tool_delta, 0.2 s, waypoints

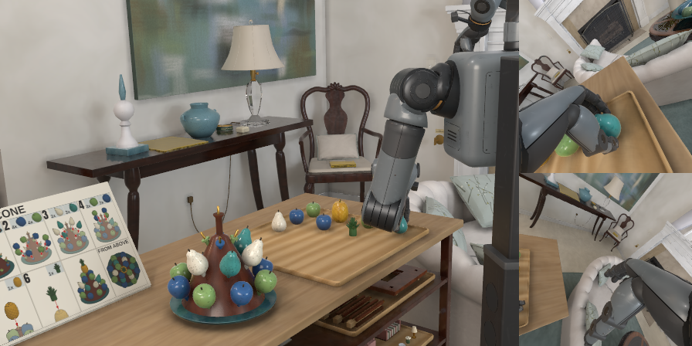R 615 140 1889, 0 100 0, -4 0 100, 96, tips 17 -13 122, 29 106 123, 6 107 125, -18 107 121. L 414 608 1835, 0 100 0, -47 0 -88, 40, tips 16 -16 124, 26 -73 125, 6 -72 124, -13 -40 62. Base. Camera 645, -1 23 97, 100 4 0

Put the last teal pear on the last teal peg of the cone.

R500500500 L495504468501502497485t501484498i499509499m500508498r500500498 B500500500
